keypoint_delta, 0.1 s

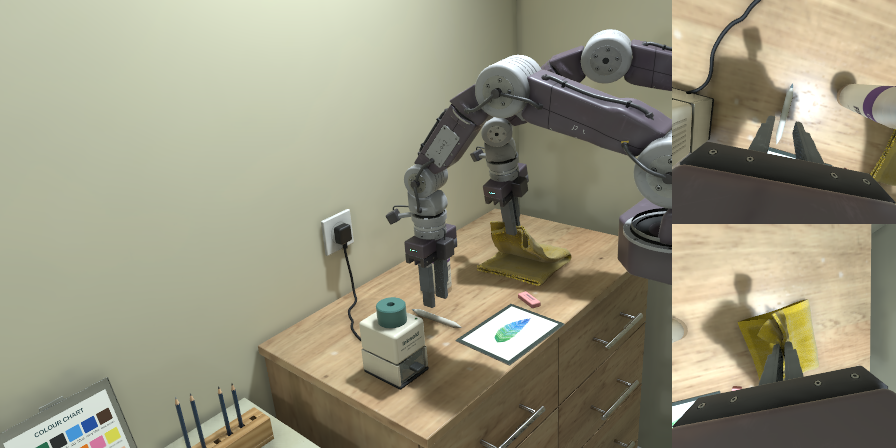R 332 663 1436, 15 98 15, 68 -21 70, 6. L 121 702 1225, 0 100 0, 70 0 72, 33. Camera 762, -5 39 92, 99 12 0

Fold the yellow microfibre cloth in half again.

R503489503503499503497500496 L500500500
